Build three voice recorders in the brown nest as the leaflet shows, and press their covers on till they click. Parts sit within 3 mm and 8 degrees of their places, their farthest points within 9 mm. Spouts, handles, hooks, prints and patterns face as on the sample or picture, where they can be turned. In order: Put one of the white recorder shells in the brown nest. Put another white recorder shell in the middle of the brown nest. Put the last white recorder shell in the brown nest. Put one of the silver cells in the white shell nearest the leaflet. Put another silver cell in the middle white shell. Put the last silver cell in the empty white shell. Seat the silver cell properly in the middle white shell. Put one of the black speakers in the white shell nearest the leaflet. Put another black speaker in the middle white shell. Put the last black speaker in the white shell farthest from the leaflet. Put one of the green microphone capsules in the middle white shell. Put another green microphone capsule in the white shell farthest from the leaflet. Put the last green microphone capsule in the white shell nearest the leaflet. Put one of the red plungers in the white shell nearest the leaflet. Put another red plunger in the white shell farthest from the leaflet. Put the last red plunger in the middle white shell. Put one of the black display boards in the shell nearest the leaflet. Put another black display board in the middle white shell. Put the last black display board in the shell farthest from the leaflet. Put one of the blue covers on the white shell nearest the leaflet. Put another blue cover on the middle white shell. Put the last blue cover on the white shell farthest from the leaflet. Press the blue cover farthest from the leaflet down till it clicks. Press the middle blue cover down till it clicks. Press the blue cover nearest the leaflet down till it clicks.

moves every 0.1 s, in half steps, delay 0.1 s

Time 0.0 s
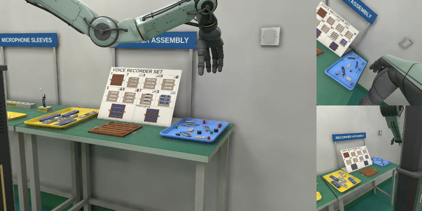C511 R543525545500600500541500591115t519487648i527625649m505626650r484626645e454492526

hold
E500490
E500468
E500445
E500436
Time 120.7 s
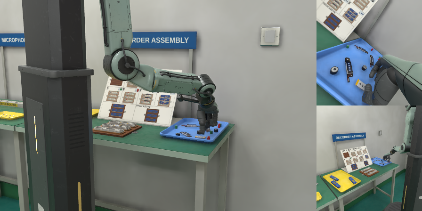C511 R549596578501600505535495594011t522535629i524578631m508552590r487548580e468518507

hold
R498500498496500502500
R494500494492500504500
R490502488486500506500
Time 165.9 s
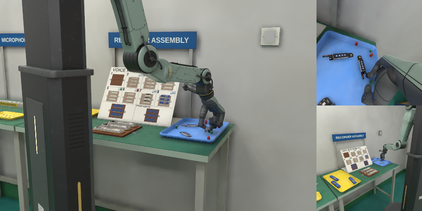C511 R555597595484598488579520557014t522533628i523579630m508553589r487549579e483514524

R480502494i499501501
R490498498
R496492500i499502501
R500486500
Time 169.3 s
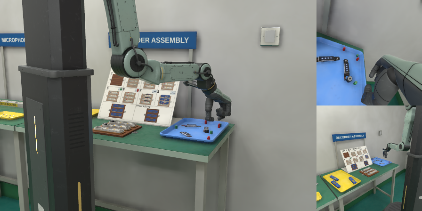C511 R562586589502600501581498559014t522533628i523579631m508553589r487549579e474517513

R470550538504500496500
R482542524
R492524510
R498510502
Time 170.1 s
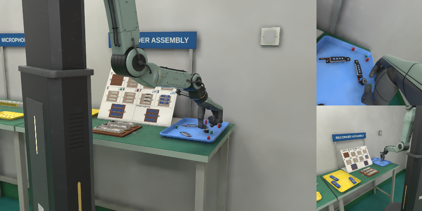C511 R557596597504600503581495559014t523533628i523579631m508553589r487549579e474517515

hold
R498504504
R496510510
R494518512
R496524508502500500500
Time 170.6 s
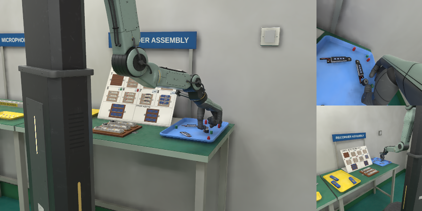C511 R556597598504600503581495559014t523533628i523579631m508553589r487549579e474517516

R498520504
R500510502
hold
R500500500
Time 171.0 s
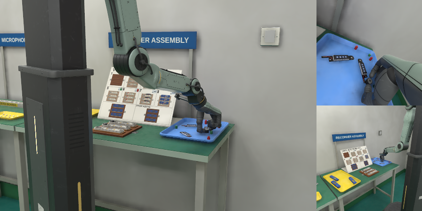C511 R556601599504600504581495559014t523533628i523579631m508553589r487549579e475516517

Rt500502500i501498499
Rt500505500i501494499
hold
Ri500495500
Ri500496500
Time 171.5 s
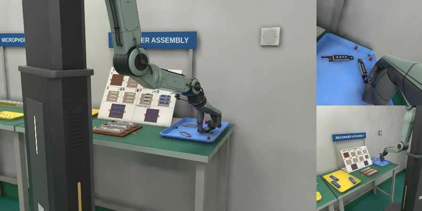C511 R556601599504600504581495559007t523537629i524574630m508553589r487549579e475516517

Rt500497500i500499500
Rt500500499i500498499m500500498r500500498
Rm500500496r500500496
Rt500503499i500497499
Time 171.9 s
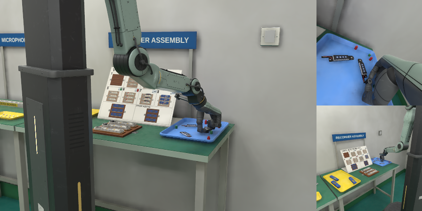C511 R556601599504600504581495559008t522536628i524573630m508553588r487549578e475516517

Rm500500496r500500497
Rm500500496r500500497
Ri500497499m500500496r500501497
Rm500500497
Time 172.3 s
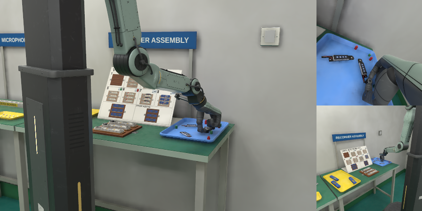C511 R556601599504600504581495559006t522537628i524572630m508553583r487549574e475516517

Rt500502499r500501498
R500494500
R498482500
R492464500
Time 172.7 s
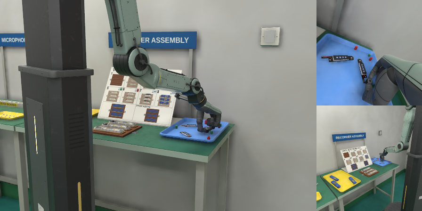C511 R556600599504600503581495559006t522537628i524572630m508553581r487550571e475516517

R480450500500498500500
R450452501500494500500
R420464501500490500500
R398482501498488500500
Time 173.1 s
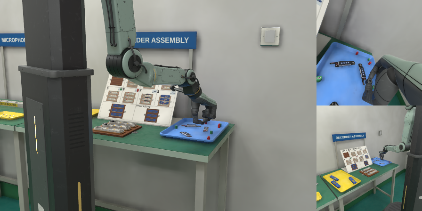C511 R548590599504600504579494561006t522537628i524572630m508553581r487550571e470517513

R386496503498486502500
R380502504500486502500
R380504502500486502500
R380502502500486502500
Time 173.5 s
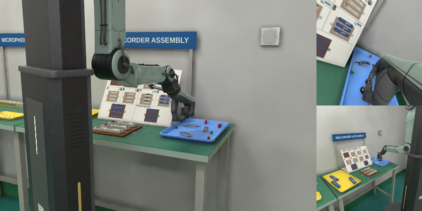C511 R523589600504600503573495569006t522537628i524572630m508553581r487550571e461518501

R380502502500486502500
R382502504500484502500
R386502503500484504500
R388502503500486504500
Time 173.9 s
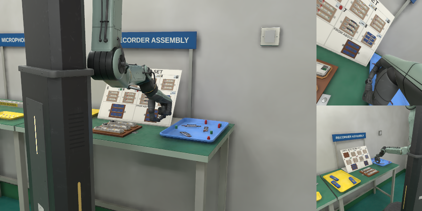C511 R497589600504600504565495576006t522537628i524572630m508553581r487550571e459517491

R388504501500486504500
R390504501500486504500
R390502503500486502500
R390502503498486502500
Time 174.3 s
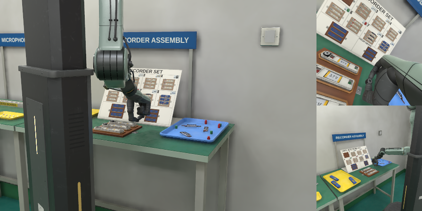C511 R476589600503600504558495581006t522537628i524572630m508553581r487550571e463516486

R388502503498486504500
R384502504498486504500
R382502504498486502500
R392508503500486502500
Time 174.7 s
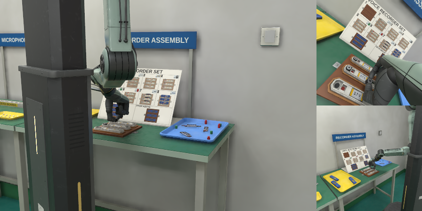C511 R448589601503600504548496588006t522537628i524572630m508553581r487550571e468517491

R410522501498488504500
R438530501498492504500
R468526500
R488518500
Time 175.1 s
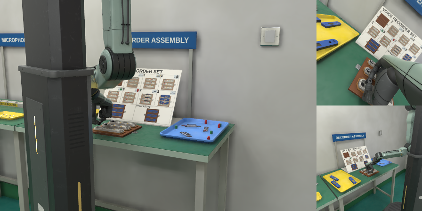C511 R431593601502600504542496591006t522537628i524572630m508553581r487550571e466518499

hold
hold
hold
hold
hold
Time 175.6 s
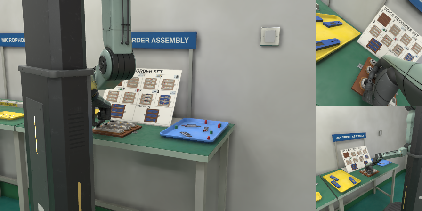C511 R430595601501600503542497591006t522537628i524572630m508553581r487550571e466518500

R500504502
R500506502500498498500
R500506502
R498508500
hold
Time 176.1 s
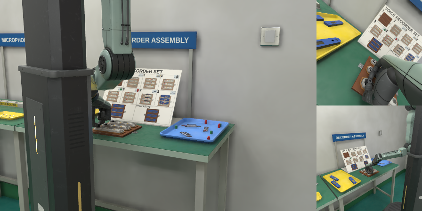C511 R430596602502600503541496591006t522537628i524572630m508553581r487550571e465518500

hold
hold
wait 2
Rt500501500i500498499
Rt499500500i500499500
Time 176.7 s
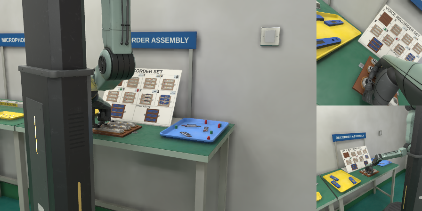C511 R430597602502600503541496591006t522537628i524572630m508553581r487550571e465518500

Rt500499500i500501500
hold
Rt501499500i500501500
Rt500498500i500502500
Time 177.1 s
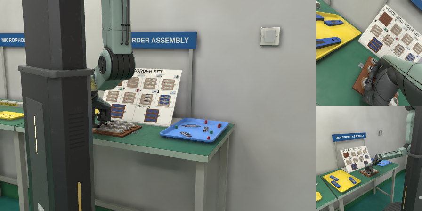C511 R430597602502600503541496591007t522536628i524573631m508553581r487550571e465518500

Rt500496501i499504500
Rt500497500
Rt500499500i499503500m500500504r500499504
Rt500501500i500502500m500500506r500499506
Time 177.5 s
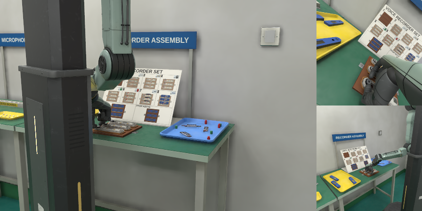C511 R430597602502600503541496591013t522533629i523577631m508553581r487550571e465518500

Rm500500507r500499506
R500502500t500501500m500500505r500500504
Rr500500503
hold
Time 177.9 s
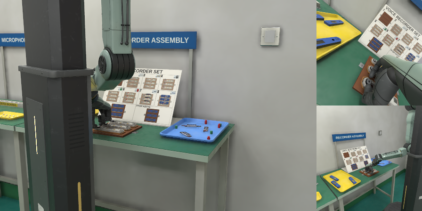C511 R430597602502600503541496591013t522534629i523578631m508552588r487549578e465518500

Rm500500501
hold
R502496500
R502488500
R510476500t500504500i500497500
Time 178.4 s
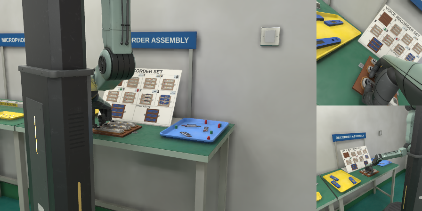C511 R430596602502600503541496591012t522534629i523579631m508552590r487549580e465518500

R526462500t500502499i500498499m500500499r500500499
R554464497t500501500i500499500m500501500r500499500
R586480495t500499500i500499500m500501500
R602492497t500501499i500497499m500500499r500500499
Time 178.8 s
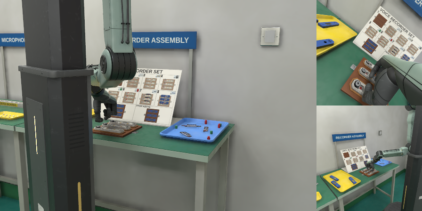C511 R439589601501600503541497591010t522536628i523577630m508553589r487548579e467517496

R602498501502500500500t500500501i500499500m500500501r500501500
R600500503t500500501i500499500
R598502501t500502500i500498500m500500498r500500499
R596500503t500500499i500499500m500499500r500500501
